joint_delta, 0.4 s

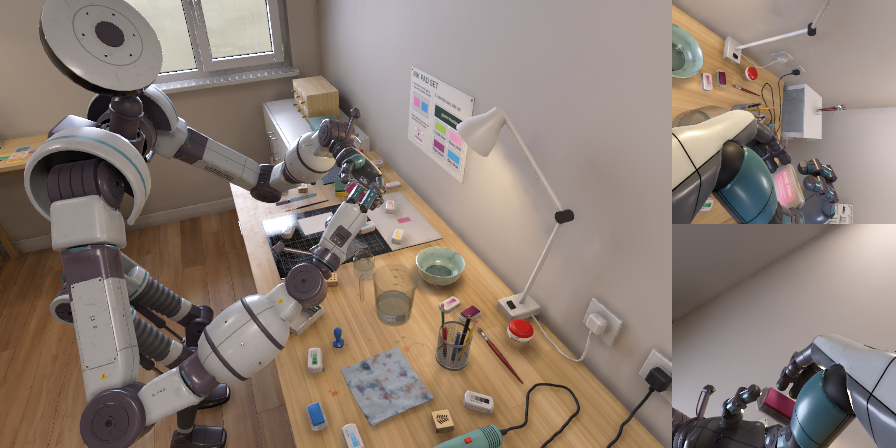R joints 30 46 -3 120 -15 15 115, 662 -222 409, 42 91 -2, 56 -24 79, 51, tips 22 22 154, 34 94 154, 9 94 155. L joints 70 14 -34 107 75 -66 103, 670 -197 413, -33 -94 8, -71 31 63, 59, tips 21 -18 153, 34 -96 155, 9 -97 154. Torso joints 454. Base. Camera 527 -1075 935, 8 82 -57, 99 -13 -5

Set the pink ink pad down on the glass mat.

R504502497505501493501487t500508500i500495500m500494500 L500500500500500499500485t502475496i498513498m500512497
